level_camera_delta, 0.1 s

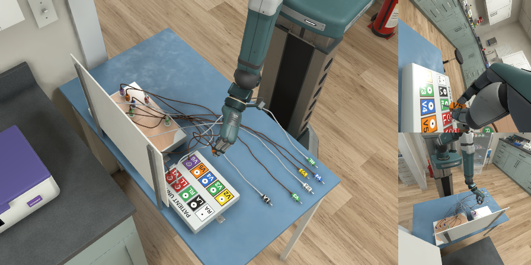R 61 1059 640, -44 88 -20, -9 -27 -96, 1, tips 15 35 124, 16 57 125, 7 45 63. Base. Camera 1199, 1 83 55, 100 -1 0

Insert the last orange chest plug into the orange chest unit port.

R466508503513485526499t501505498i500494498m500500500 B500500500
